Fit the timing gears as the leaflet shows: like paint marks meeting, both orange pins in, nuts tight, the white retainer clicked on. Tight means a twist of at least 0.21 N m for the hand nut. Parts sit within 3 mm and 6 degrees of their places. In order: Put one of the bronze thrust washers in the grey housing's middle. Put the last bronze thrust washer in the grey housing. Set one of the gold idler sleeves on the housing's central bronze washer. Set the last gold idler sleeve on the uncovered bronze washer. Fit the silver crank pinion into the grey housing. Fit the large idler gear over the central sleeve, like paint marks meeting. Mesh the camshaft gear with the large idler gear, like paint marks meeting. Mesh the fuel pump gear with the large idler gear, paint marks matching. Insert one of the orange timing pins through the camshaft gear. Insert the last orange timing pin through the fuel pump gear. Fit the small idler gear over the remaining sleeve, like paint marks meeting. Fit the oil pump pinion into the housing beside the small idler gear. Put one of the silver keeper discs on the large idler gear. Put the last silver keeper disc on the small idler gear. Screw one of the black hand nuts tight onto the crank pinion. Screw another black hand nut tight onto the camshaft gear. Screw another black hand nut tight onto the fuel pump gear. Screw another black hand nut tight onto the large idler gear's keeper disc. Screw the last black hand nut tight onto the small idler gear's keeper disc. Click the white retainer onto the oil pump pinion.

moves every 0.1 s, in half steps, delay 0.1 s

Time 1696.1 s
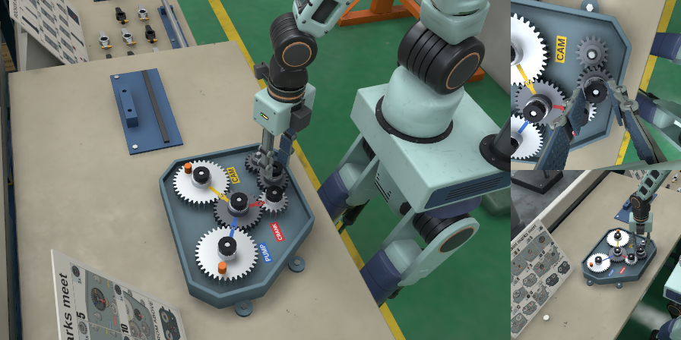C549 R524679410500600500572500570033e570535416

hold
hold
hold
hold
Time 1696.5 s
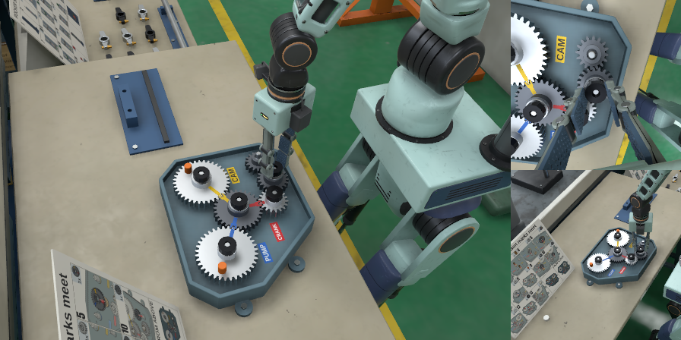C549 R524679410500600500572500570031e570535416

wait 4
R500500500500500500515
R500500500500500500509
hold
hold
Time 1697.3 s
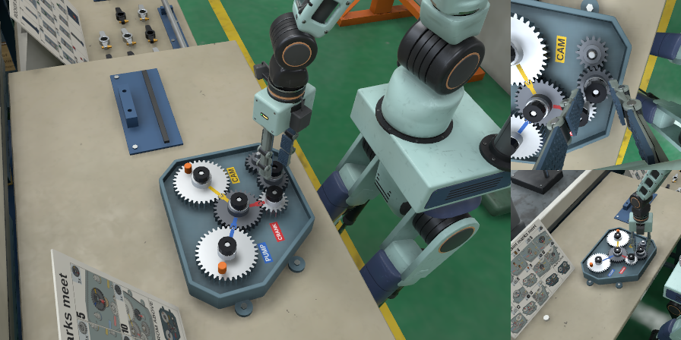C549 R524679410500600500572500570040e570535416

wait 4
R500500500500500500478
hold
hold
hold
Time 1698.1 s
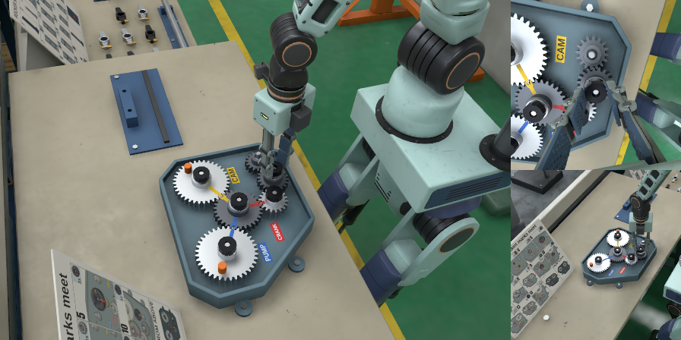C549 R524679410500600500572500570032e570535416

hold
hold
hold
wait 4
R500500500500500500515
